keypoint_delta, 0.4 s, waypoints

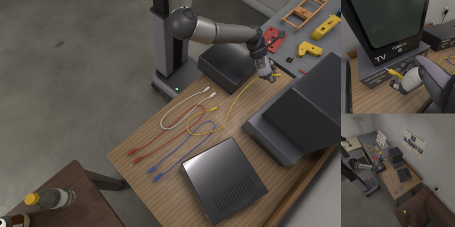R 421 663 454, 76 65 -5, -20 17 -96, 2, tips 15 28 91, 15 47 92, 5 37 53, -9 36 47. Base. Camera 1560, -1 92 40, 100 2 0

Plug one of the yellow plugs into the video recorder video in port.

R550527551472521439459523456t501507497i501493496m500500501r500500500 B500500500
